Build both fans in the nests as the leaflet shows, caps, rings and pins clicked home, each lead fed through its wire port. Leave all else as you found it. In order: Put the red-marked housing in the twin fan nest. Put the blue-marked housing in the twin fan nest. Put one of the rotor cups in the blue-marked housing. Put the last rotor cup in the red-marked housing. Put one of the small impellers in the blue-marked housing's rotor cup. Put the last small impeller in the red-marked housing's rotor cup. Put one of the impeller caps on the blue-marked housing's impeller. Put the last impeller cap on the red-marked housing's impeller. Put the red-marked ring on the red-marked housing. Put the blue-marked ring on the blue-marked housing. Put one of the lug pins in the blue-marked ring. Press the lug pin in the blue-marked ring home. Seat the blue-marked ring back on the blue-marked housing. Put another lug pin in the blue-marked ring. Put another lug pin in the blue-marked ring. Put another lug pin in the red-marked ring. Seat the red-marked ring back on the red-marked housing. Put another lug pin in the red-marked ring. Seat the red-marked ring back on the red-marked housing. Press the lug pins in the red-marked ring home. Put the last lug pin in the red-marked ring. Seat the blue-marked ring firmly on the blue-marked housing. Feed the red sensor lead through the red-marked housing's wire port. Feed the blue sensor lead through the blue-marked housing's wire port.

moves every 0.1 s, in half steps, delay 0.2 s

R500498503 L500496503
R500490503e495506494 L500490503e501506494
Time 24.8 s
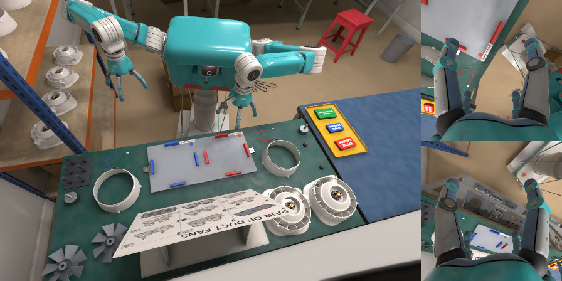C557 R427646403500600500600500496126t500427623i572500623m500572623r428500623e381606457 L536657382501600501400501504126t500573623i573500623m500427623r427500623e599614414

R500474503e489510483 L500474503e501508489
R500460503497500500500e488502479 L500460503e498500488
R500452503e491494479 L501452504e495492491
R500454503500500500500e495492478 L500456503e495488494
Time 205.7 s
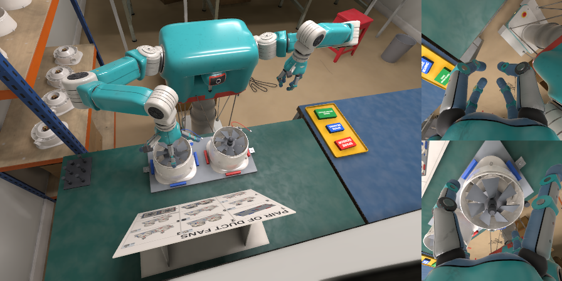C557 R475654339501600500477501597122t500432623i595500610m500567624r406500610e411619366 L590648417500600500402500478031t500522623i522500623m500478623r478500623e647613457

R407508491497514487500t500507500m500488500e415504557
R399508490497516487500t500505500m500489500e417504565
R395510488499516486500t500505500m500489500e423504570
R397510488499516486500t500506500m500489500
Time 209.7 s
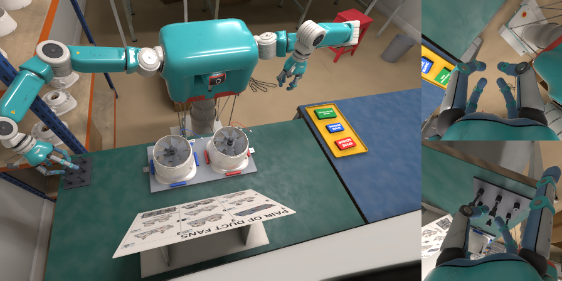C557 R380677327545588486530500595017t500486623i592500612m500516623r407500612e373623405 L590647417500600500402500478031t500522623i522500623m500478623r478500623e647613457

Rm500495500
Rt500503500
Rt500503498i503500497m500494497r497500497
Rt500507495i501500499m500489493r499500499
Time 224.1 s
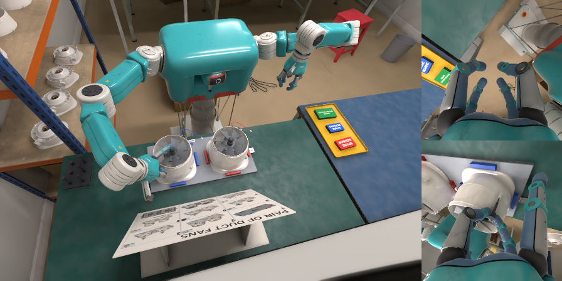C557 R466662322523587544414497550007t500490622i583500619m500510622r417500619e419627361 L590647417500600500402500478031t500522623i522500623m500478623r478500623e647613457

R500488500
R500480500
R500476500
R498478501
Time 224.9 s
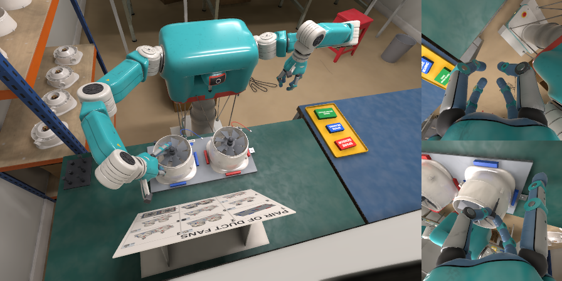C557 R466657322523587544414498550007t500490622i583500619m500510622r417500619e420625361 L590647417500600500402500478031t500522623i522500623m500478623r478500623e647613457

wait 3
R501500492
R502504483
R501506492
R498504504
R498504510
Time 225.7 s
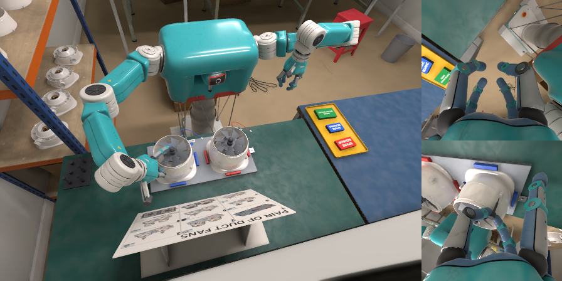C557 R467658320523587544414497550007t500490622i583500619m500510622r417500619e423626360 L590647417500600500402500478031t500522623i522500623m500478623r478500623e647613457

R499506511
R500508513
R499506514
R499504508
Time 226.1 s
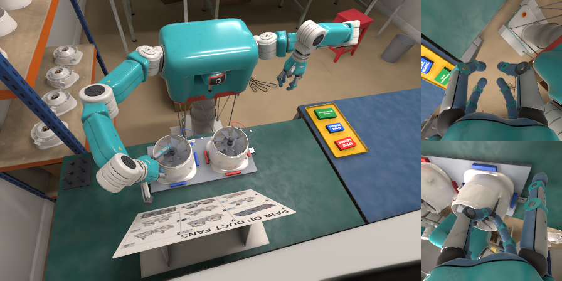C557 R467660321523587544414497550007t500490622i583500619m500510622r417500619e421626361 L590647417500600500402500478031t500522623i522500623m500478623r478500623e647613457

R500502500
hold
R498498501
hold
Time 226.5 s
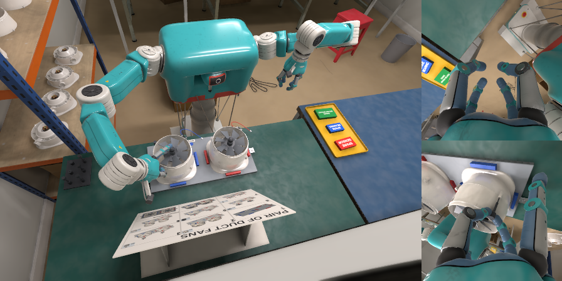C557 R467662322523587544414498550007t500490622i583500619m500510622r417500619e419627361 L590647417500600500402500478031t500522623i522500623m500478623r478500623e647613457

hold
hold
R500508500
R499516498
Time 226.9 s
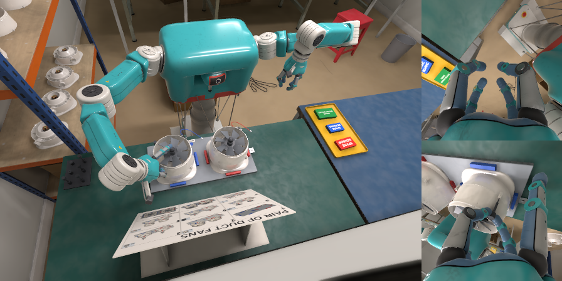C557 R466662322523587544414497550007t500490622i583500619m500510623r417500619e419627361 L590647417500600500402500478031t500522623i522500623m500478623r478500623e647613457

hold
R500506500
hold
hold
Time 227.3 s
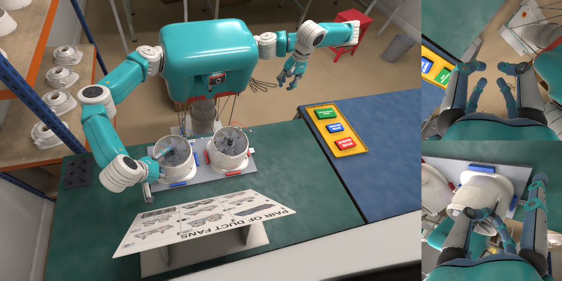C557 R466663322523587544414498550007t500490622i583500619m500510622r417500619e419628361 L590647417500600500402500478031t500522623i522500623m500478623r478500623e647613457

hold
Rt500505498i501500499m500493497
R498500501t500500501i501500500m500499500
R498498501t500499500m500501500
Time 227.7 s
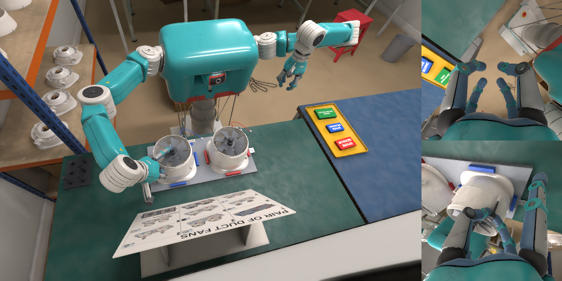C557 R466663322523587544414498550007t500490622i583500619m500510622r417500619e419628361 L590647417500600500402500478031t500522623i522500623m500478623r478500623e647613457

R501494502t500498499i501500499m500503500
R501482502t500496499m500504500
R501468502t500495500i504500497m500505500r496500498
R506468498i509500494r493500495
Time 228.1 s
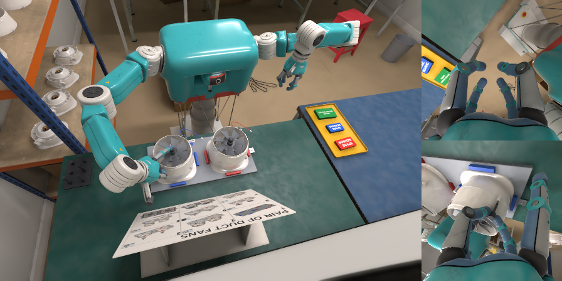C557 R467663322523587544414497550011t500488623i583500619m500513623r417500619e419628361 L590648417500600500402500478031t500522623i522500623m500478623r478500623e647613457

R511478494t500497500i510500492r491500493
R515490493t500498500i509500493
R512498493m500501500
R507506496i506500495
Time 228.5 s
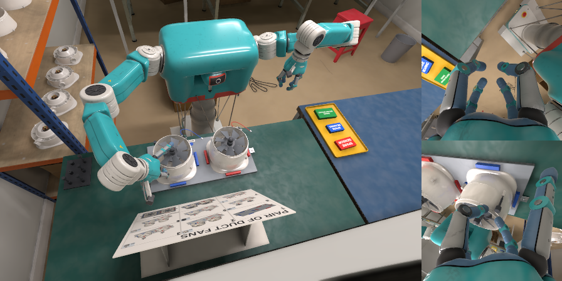C557 R468658321523587544414498550020t500483623i591500613m500517623r411500615e422626360 L590647417500600500402500478031t500522623i522500623m500478623r478500623e647613457

R503510500i503500497
R501512502i503500497
R500512500i502500498
R498512501
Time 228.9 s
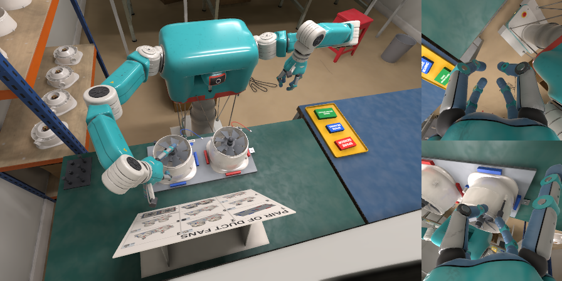C557 R470660320523587544414497550022t500482623i594500610m500517623r410500614e425626360 L590647417500600500402500478031t500522623i522500623m500478623r478500623e647613457

R498514501m500503502
R498516501m500506504
R498516501m500510505
Rm500514507
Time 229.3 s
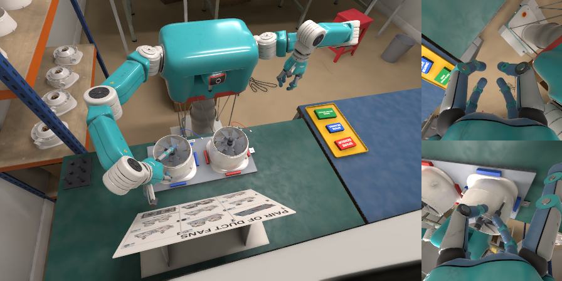C557 R470661320523587544414498550014t500482623i596500608m500510619r410500614e425627359 L590647417500600500402500478031t500522623i522500623m500478623r478500623e647613457

Rm500516508
R498512501m500519509
Rm500521509
Rm500523510r497500497
Rm500525510
Rm500527510r498500498
Rm500529510r496500497
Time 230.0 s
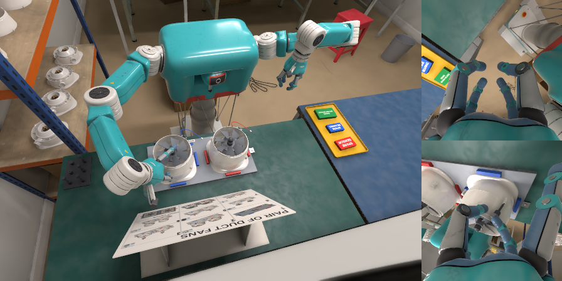C557 R470661319523587544414498550013t500482623i596500608m500509618r409500613e425627359 L590648417500600500402500478031t500522623i522500623m500478623r478500623e647613457

Rm500531510
Rm500532510r497500497
Rm500534510r497500497
Rm500535509r496500497
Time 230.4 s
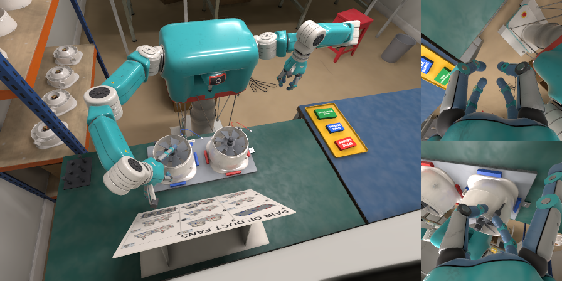C557 R470661319524587544413498550014t500482623i596500608m500510619r408500613e425627359 L590648417500600500402500478031t500522623i522500623m500478623r478500623e647613457

Rm500535509
hold
hold
Rm500494499
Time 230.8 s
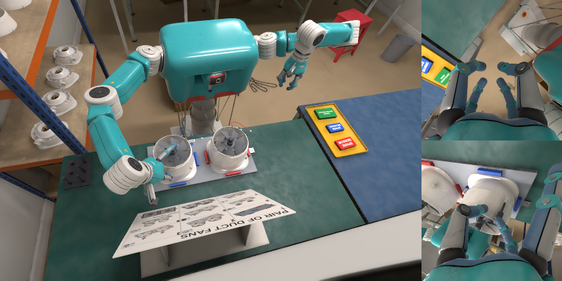C557 R470661320523587544413498550029t500482623i596500608m500524625r405500609e425627359 L590647417500600500402500478031t500522623i522500623m500478623r478500623e647613457

Rm500478495
Rm500476494
Rm500484495
Rm500490497
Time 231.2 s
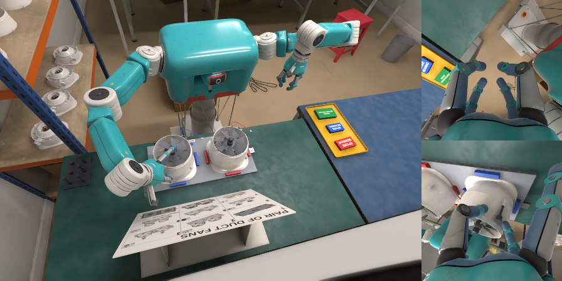C557 R470663320523587544414497550038t500482623i596500608m500534628r404500608e424628359 L590647417500600500402500478031t500522623i522500623m500478623r478500623e647613457

R501498502m500491497
Rm500490496
Rm500489496
Rm500489496
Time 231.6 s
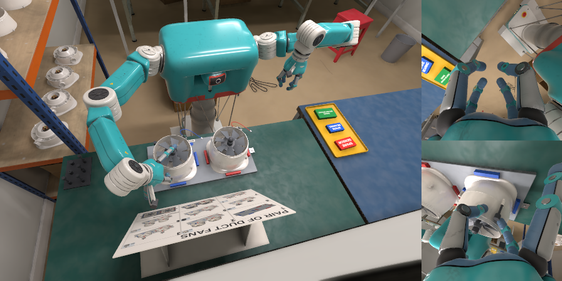C557 R470663320523587544414497550028t500482623i596500608m500524625r404500608e424628359 L590647417500600500402500478031t500522623i522500623m500478623r478500623e647613457

Rm500488496
hold
Rm500488495
Rm500488495
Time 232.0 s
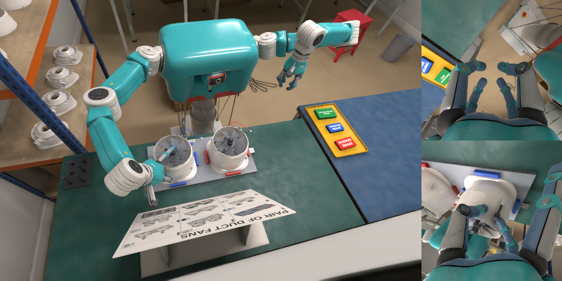C557 R470663320523587544414497550026t500482623i596500608m500521624r404500608e424628359 L590647417500600500402500478031t500522623i522500623m500478623r478500623e647613457

Rm500488495
Rm500488495
Rm500488495
Rm500488495
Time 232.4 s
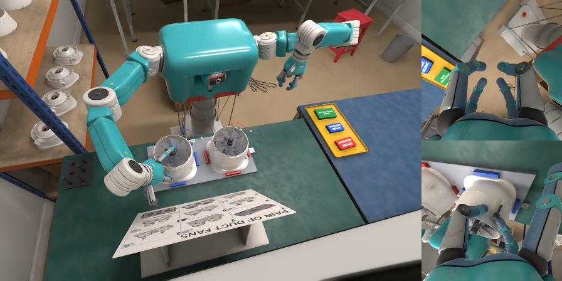C557 R470663320523587544414497550024t500482623i596500608m500520624r404500608e424628359 L590647417500600500402500478031t500522623i522500623m500478623r478500623e647613457

Rm500488495
Rm500488495
R503488500m500488495
R503474500m500488495
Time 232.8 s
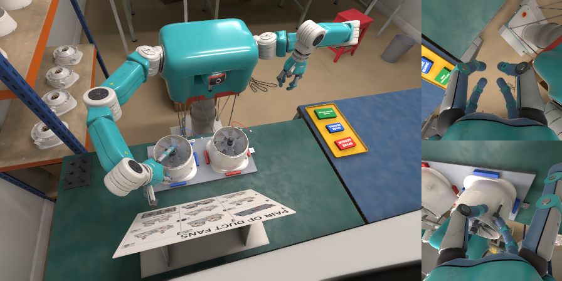C557 R469663320523587544414497550023t500482623i596500608m500519623r404500608e424628359 L590647417500600500402500478031t500522623i522500623m500478623r478500623e647613457

R497474503497498500500m500489495
R489484509494494499500m500492496
R483500511494494499500m500499499e474494509
R485512513496496498500m500507503e472498507
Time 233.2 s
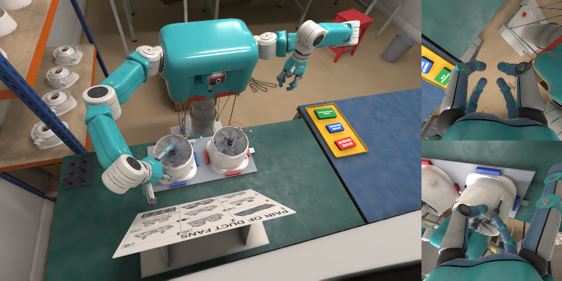C557 R469660320522587543413498549013t500482623i596500608m500509620r404500608e424627360 L590647417500600500402500478031t500522623i522500623m500478623r478500623e647613457

R491516508m500510504
R495516504499498498500
R498510501m500505502
hold
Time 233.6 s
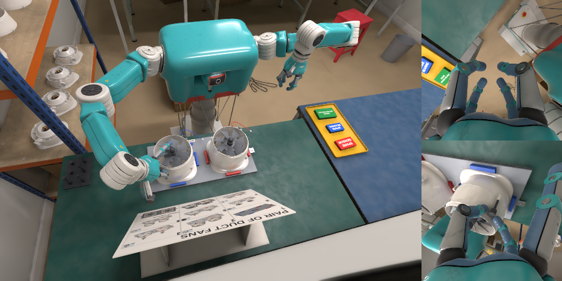C557 R466663322522588542412500547019t500482623i596500608m500514622r404500608e419626361 L590648417500600500402500478031t500522623i522500623m500478623r478500623e647613457

hold
hold
Rt500504500m500496500
hold
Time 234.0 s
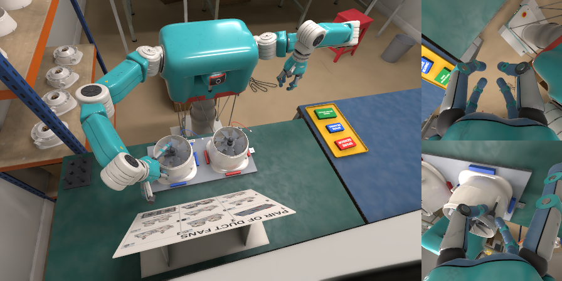C557 R466664322522588542411501546022t500482623i596500608m500517623r404500608e418627361 L590647417500600500402500478031t500522623i522500623m500478623r478500623e647613457

Rt500504500m500495500
Rt500504500m500495500
Rt500504500m500495500
Rt500504500m500495500
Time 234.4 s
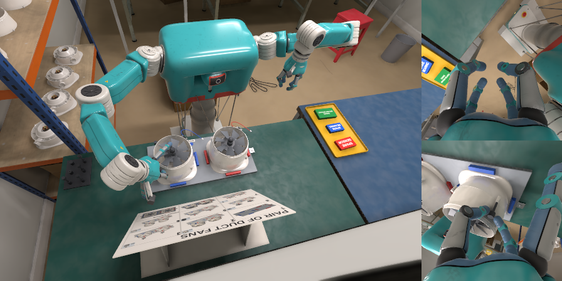C557 R466664322522588542411501546014t500486623i596500608m500514623r404500608e418627361 L590647417500600500402500478031t500522623i522500623m500478623r478500623e647613457

Rt500504500m500499499
Rt500503498i499500501m500494497r501500501
Rt500506496i496500504m500489493r504500503
Rt500509494i495500504m500483490r505500504
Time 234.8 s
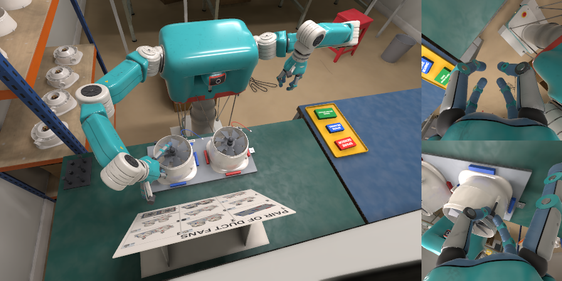C557 R466664322522588542411501546009t500489624i596500608m500512624r404500608e418627361 L590647417500600500402500478031t500522623i522500623m500478623r478500623e647613457

R500494503i495500504m500485491r505500504
R500490503i495500504r505500504
Ri495500504m500486492r505500504
Ri494500504r506500504
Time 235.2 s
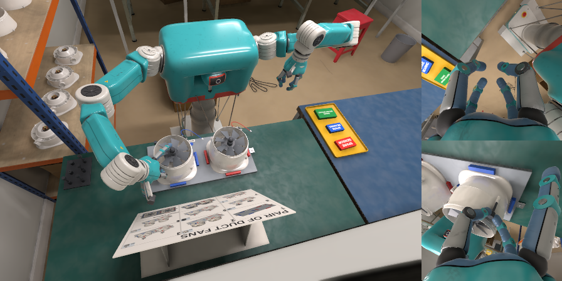C557 R466664322522588542411500546007t500490622i591500613m500510623r409500612e418627361 L590647417500600500402500478031t500522623i522500623m500478623r478500623e647613457

R500496500i494500504r506500504
R500500500i495500503r506500504
R500502503i494500503r506500503
R500500503i495500503r505500503
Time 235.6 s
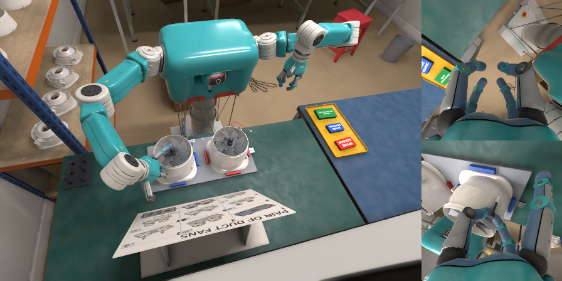C557 R466664322522588542411500546007t500490622i585500617m500510623r414500617e418627361 L590647417500600500402500478031t500522623i522500623m500478623r478500623e647613457

Ri495500503r504500502
Ri496500502r504500502
hold
Ri499500500m500487493
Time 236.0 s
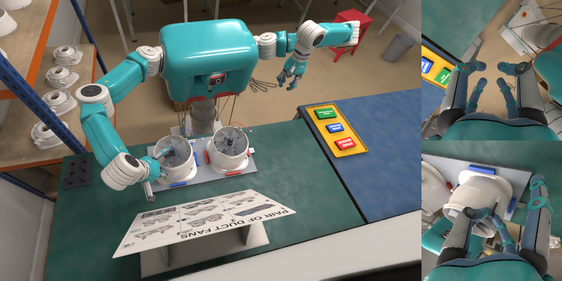C557 R466664322522588542411500546007t500490622i579500620m500510623r421500620e418627361 L590647417500600500402500478031t500522623i522500623m500478623r478500623e647613457

Rt500504498m500493497r500500499
Rt500499500i502500499m500501500r498500499
R498494501t500498500m500501500
R500492500t500497500i501500500m500503500
R497480497t500497500m500503500
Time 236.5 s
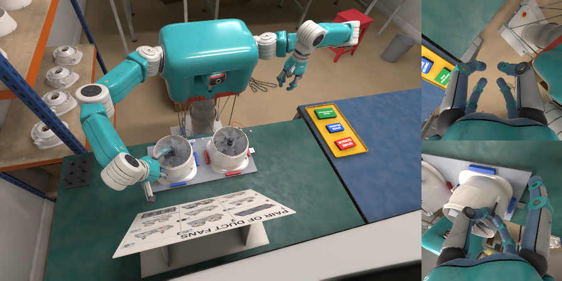C557 R466664322522588542411500546009t500489623i578500621m500511623r422500621e418627361 L590647417500600500402500478031t500522623i522500623m500478623r478500623e647613457

R494462492t500495500i506500497m500506499r495500497
R487456490t500495500i511500493m500505500r490500494
R478460489498498501500i513500491m500504500r487500492e513472503
R453470490497492503500i511500492r488500492e499470508
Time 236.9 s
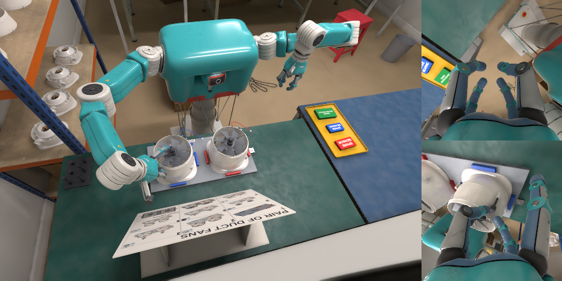C557 R466659320522588542411501546017t500485623i582500619m500515623r419500619e420626361 L590647417500600500402500478031t500522623i522500623m500478623r478500623e647613457

R426480491496484501500i508500494r492500494e485476513
R407492493492472499500i505500496r496500496e473474517
R401500496489460499500e470474520
R398506498488450502500r498500498e470480520
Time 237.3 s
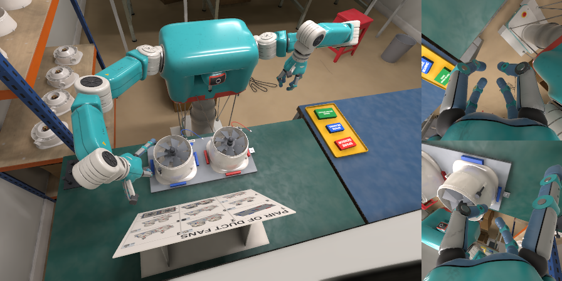C557 R453654318518589541408501538023t500482623i594500610m500518623r406500610e419620363 L590648417500600500402500478031t500522623i522500623m500478623r478500623e647612457

R398510498488442502500e468488518
R401512498490440503500e467492517
R401516498493438504500e468494518
R402518500497438505500r497500497e468498518
